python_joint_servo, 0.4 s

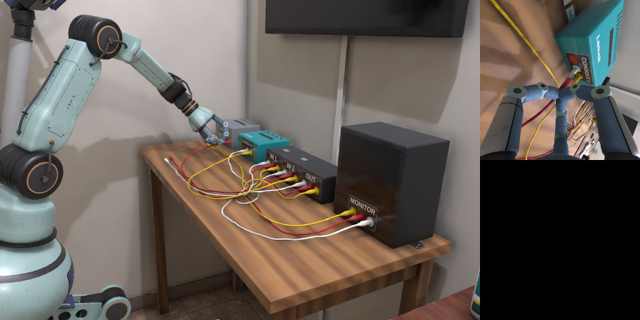R joints -32 15 98 -65 50 134, 581 161 64, 60 -34 -73, 28 -76 59, 0, tips 0 -9 133, 5 3 130, -7 7 134. Torso joints 24. Base. Camera 45 -1046 436, 42 85 -31, 90 -44 1
arm.servo_j([-0.555, 0.270, 1.717, -1.130, 0.865, 2.333])
arm.gripper.move(0.000)
arm.move_thumb(0.000, -0.009, 0.133)
arm.move_index(0.005, 0.003, 0.130)
arm.move_middle(-0.007, 0.007, 0.134)
torso.move(0.024)
base.move(0.000, 0.000, 0.000)

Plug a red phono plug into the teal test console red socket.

arm.servo_j([-0.530, 0.352, 1.673, -1.174, 0.847, 2.389])
arm.gripper.move(0.005)
arm.move_thumb(0.000, 0.006, 0.122)
arm.move_index(-0.010, -0.005, 0.118)
arm.move_middle(0.012, -0.007, 0.115)
